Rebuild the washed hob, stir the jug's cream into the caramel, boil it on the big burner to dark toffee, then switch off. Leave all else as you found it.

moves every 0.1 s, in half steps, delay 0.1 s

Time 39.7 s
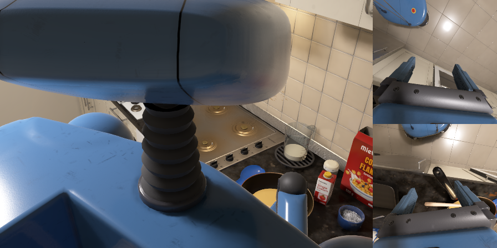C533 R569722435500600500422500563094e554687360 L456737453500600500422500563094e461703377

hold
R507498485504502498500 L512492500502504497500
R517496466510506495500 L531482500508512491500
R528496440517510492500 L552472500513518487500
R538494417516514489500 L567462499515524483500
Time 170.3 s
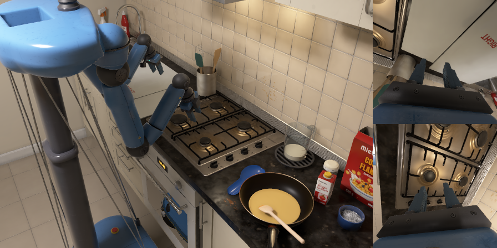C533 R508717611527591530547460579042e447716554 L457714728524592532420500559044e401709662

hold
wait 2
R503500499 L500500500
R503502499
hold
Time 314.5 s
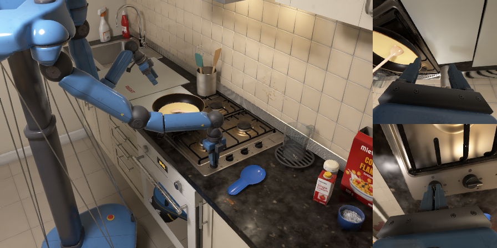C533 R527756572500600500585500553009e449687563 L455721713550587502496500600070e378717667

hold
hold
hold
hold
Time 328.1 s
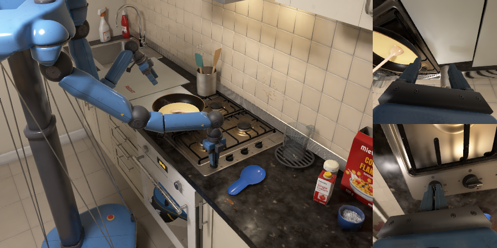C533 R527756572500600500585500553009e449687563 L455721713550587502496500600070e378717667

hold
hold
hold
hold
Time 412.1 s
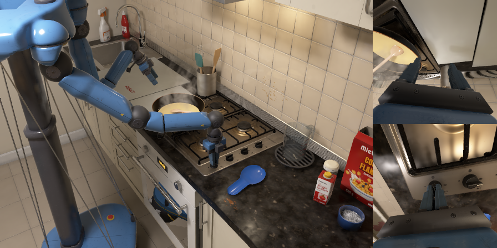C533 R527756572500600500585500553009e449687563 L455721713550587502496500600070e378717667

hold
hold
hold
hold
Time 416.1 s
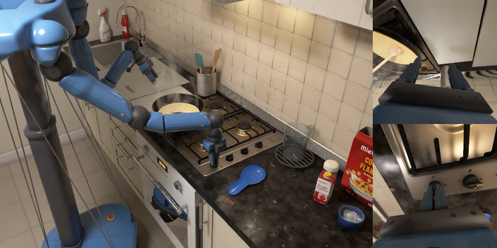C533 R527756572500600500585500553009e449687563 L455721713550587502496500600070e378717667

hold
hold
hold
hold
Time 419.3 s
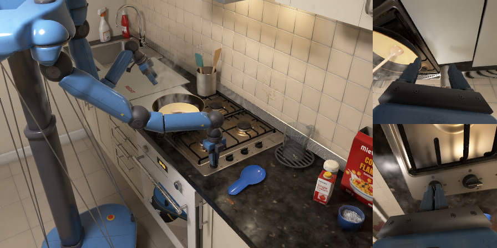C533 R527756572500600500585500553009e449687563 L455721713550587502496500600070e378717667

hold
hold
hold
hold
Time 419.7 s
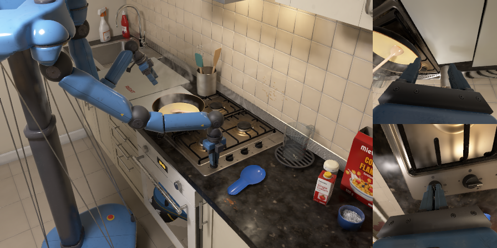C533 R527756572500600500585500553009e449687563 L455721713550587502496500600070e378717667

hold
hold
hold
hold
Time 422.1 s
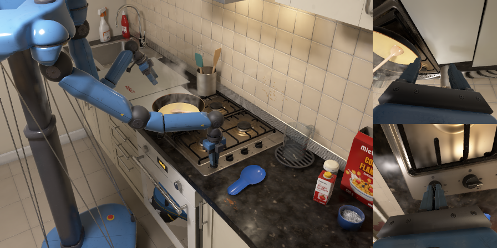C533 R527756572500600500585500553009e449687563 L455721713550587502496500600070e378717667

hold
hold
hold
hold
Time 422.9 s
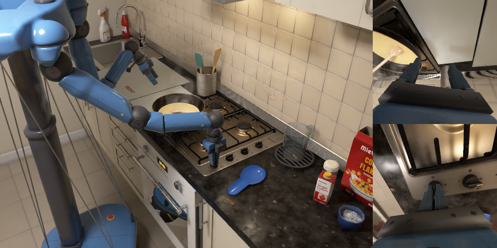C533 R527756572500600500585500553009e449687563 L455721713550587502496500600070e378717667

hold
hold
hold
hold
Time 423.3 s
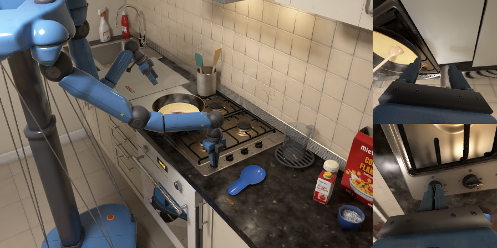C533 R527756572500600500585500553009e449687563 L455721713550587502496500600070e378717667

hold
hold
hold
hold
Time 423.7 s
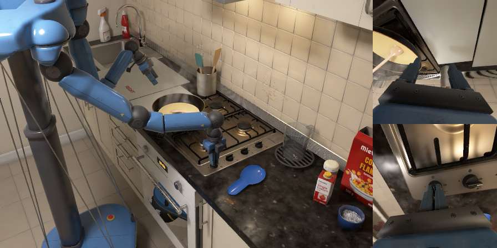C533 R527756572500600500585500553009e449687563 L455721713550587502496500600070e378717667

hold
hold
hold
hold
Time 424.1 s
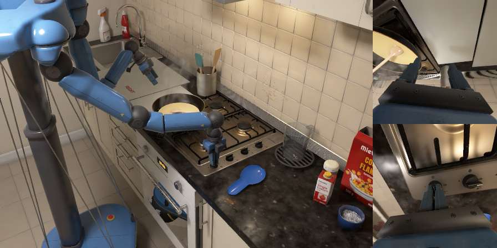C533 R527756572500600500585500553009e449687563 L455721713550587502496500600070e378717667

hold
hold
hold
hold
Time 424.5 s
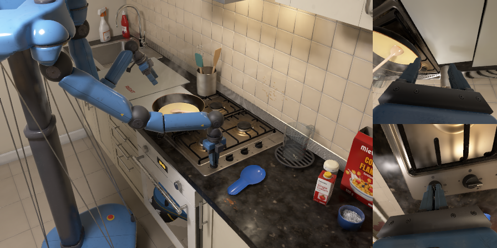C533 R527756572500600500585500553009e449687563 L455721713550587502496500600070e378717667

hold
hold
hold
hold
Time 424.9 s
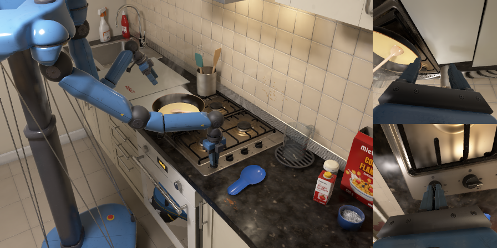C533 R527756572500600500585500553009e449687563 L455721713550587502496500600070e378717667

hold
hold
hold
hold
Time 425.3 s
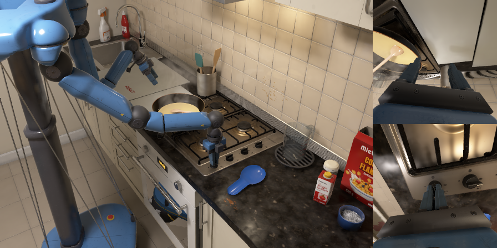C533 R527756572500600500585500553009e449687563 L455721713550587502496500600070e378717667

hold
hold
hold
hold
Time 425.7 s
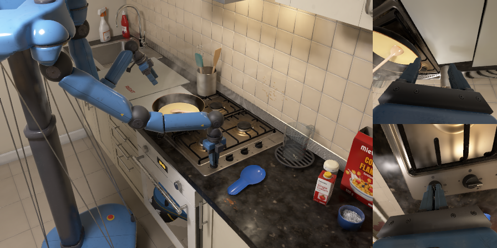C533 R527756572500600500585500553009e449687563 L455721713550587502496500600070e378717667

hold
hold
hold
hold
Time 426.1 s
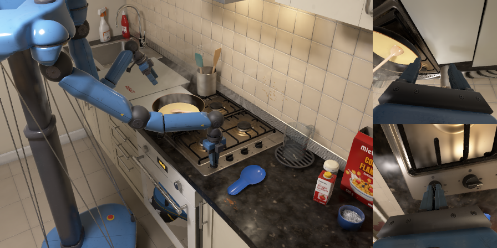C533 R527756572500600500585500553009e449687563 L455721713550587502496500600070e378717667

hold
hold
hold
hold
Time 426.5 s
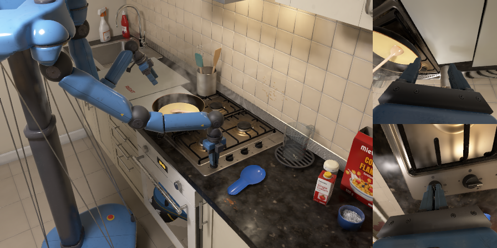C533 R527756572500600500585500553009e449687563 L455721713550587502496500600070e378717667

hold
hold
hold
hold
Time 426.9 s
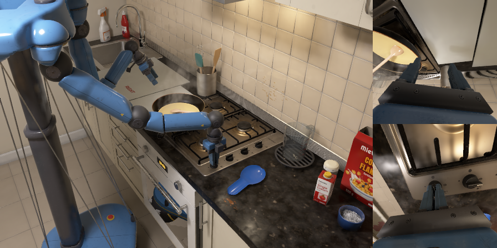C533 R527756572500600500585500553009e449687563 L455721713550587502496500600070e378717667

hold
hold
hold
hold
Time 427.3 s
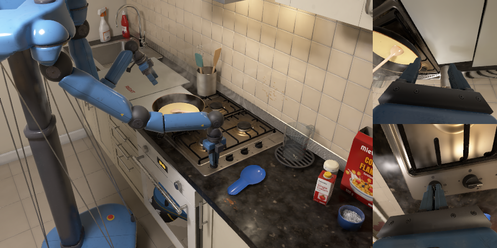C533 R527756572500600500585500553009e449687563 L455721713550587502496500600070e378717667

hold
hold
hold
hold
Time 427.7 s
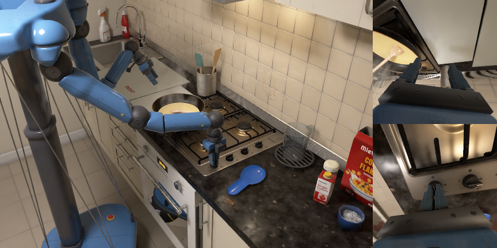C533 R527756572500600500585500553009e449687563 L455721713550587502496500600070e378717667

hold
hold
hold
hold
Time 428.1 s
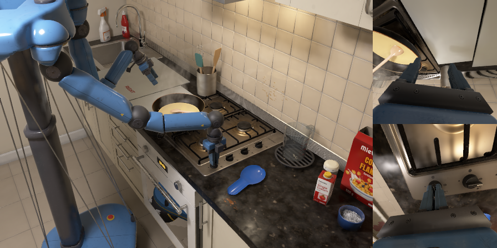C533 R527756572500600500585500553009e449687563 L455721713550587502496500600070e378717667

hold
hold
hold
hold
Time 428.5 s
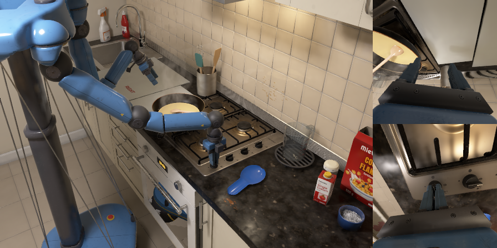C533 R527756572500600500585500553009e449687563 L455721713550587502496500600070e378717667

hold
hold
hold
hold
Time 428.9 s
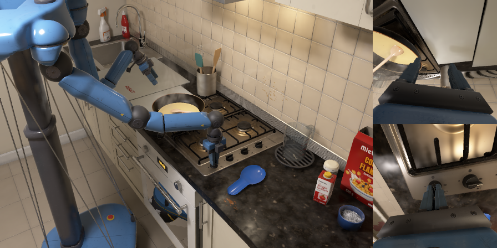C533 R527756572500600500585500553009e449687563 L455721713550587502496500600070e378717667

hold
hold
hold
hold
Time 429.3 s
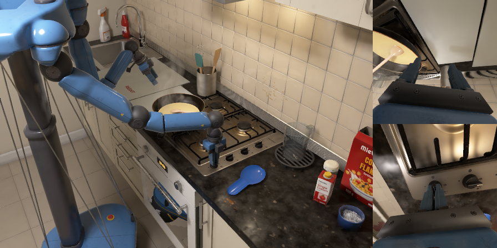C533 R527756572500600500585500553009e449687563 L455721713550587502496500600070e378717667

hold
hold
hold
hold
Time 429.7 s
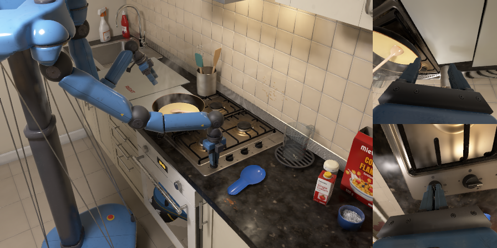C533 R527756572500600500585500553009e449687563 L455721713550587502496500600070e378717667

hold
hold
hold
hold
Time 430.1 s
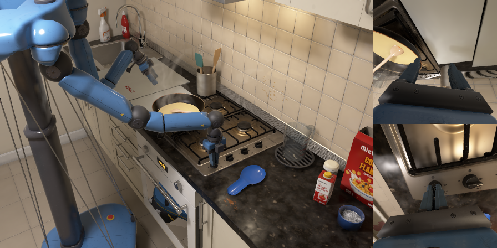C533 R527756572500600500585500553009e449687563 L455721713550587502496500600070e378717667

hold
hold
hold
hold
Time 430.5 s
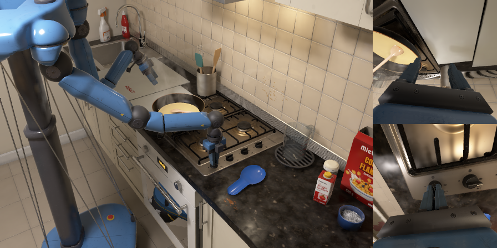C533 R527756572500600500585500553009e449687563 L455721713550587502496500600070e378717667

hold
hold
hold
hold
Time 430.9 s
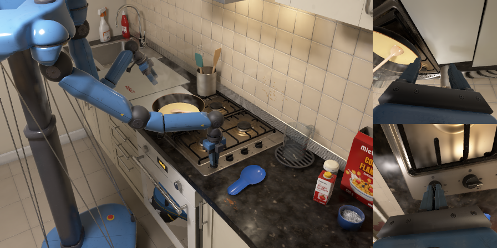C533 R527756572500600500585500553009e449687563 L455721713550587502496500600070e378717667

hold
hold
hold
hold
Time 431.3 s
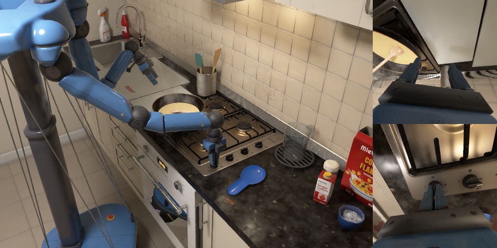C533 R527756572500600500585500553009e449687563 L455721713550587502496500600070e378717667

hold
hold
hold
hold
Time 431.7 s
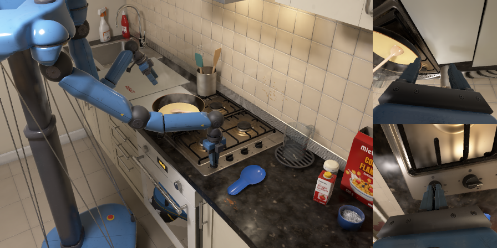C533 R527756572500600500585500553009e449687563 L455721713550587502496500600070e378717667

hold
hold
hold
hold
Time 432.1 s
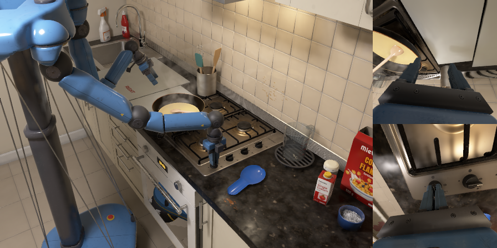C533 R527756572500600500585500553009e449687563 L455721713550587502496500600070e378717667

hold
hold
hold
hold
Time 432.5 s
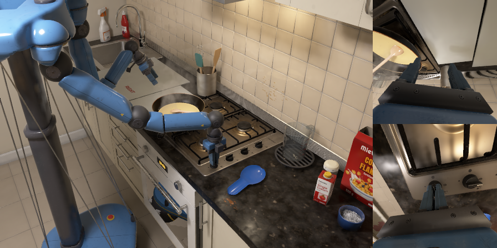C533 R527756572500600500585500553009e449687563 L455721713550587502496500600070e378717667

hold
hold
hold
hold
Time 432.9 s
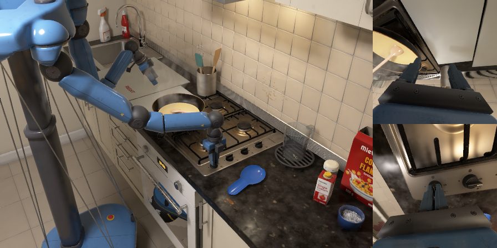C533 R527756572500600500585500553009e449687563 L455721713550587502496500600070e378717667

hold
hold
hold
hold
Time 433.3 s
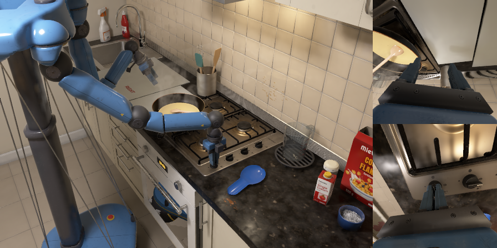C533 R527756572500600500585500553009e449687563 L455721713550587502496500600070e378717667

hold
hold
hold
hold
